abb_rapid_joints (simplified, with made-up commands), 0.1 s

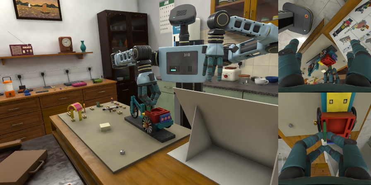R joints 91 22 -83 81 90 -84 -90, 544 -21 177, 13 21 -97, -86 51 -1, 0, tips 18 -7 131, 19 9 131, -19 6 130, -19 -5 130. L joints 114 58 -89 112 -68 100 74, 415 208 280, 3 -8 -100, 95 30 0, 112, tips 19 66 131, 19 -66 131, -19 -66 131, -19 66 131. Torso joints 683. Base. Camera 1230 299 404, -85 -47 -23, -47 88 -6
T_ROB_R: MoveAbsJ [91.2,21.8,-82.7,81.0,89.5,-83.7,-90.4], v10, fine, tool0;
T_ROB_R: g_MoveTo 0.4;
T_ROB_R: Set_thumb [18.4,-7.5,130.7];
T_ROB_R: Set_index [18.6,9.1,130.8];
T_ROB_R: Set_middle [-18.6,5.5,129.7];
T_ROB_R: Set_ring [-18.6,-5.5,129.7];
T_ROB_L: MoveAbsJ [114.2,58.2,-88.5,111.9,-68.2,100.5,74.4], v10, fine, tool0;
T_ROB_L: g_MoveTo 111.7;
T_ROB_L: Set_thumb [18.6,65.9,130.9];
T_ROB_L: Set_index [18.6,-65.8,131.3];
T_ROB_L: Set_middle [-18.6,-66.1,130.9];
T_ROB_L: Set_ring [-18.6,66.3,131.3];
Set_torso [683.3];
Set_base [0.0,0.0,0.0];

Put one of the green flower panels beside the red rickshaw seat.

T_ROB_R: MoveAbsJ [91.1,22.3,-82.6,81.3,89.5,-83.7,-90.6], v20, fine, tool0;
T_ROB_R: g_MoveTo 0.0;
T_ROB_R: Set_thumb [18.4,2.6,126.0];
T_ROB_R: Set_index [17.6,-6.8,123.6];
T_ROB_R: Set_middle [-18.6,-7.4,122.7];
T_ROB_R: Set_ring [-18.6,7.4,122.7];
T_ROB_L: Set_thumb [18.6,66.0,130.8];
T_ROB_L: Set_index [18.6,-65.9,131.2];
T_ROB_L: Set_middle [-18.6,-66.2,130.7];
T_ROB_L: Set_ring [-18.6,66.4,131.3];
